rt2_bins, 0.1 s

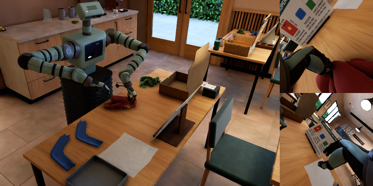R 461 -294 262, 29 17 -94, 81 47 33, 29, tips 13 19 105, 18 60 106, 4 60 105. L 442 9 57, -14 0 -99, -99 -1 14, 1, tips 13 -27 104, 18 -41 105, 3 -40 105. Base. Camera 1300 -1157 968, -48 72 -50, 82 57 2

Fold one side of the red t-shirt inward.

0 128 128 128 128 128 128 164 128 128 128 128 128 128 128 128 128 131 128 124 128 128 128 255 128 128 128 128 128 128 128 128 128 128 128 128
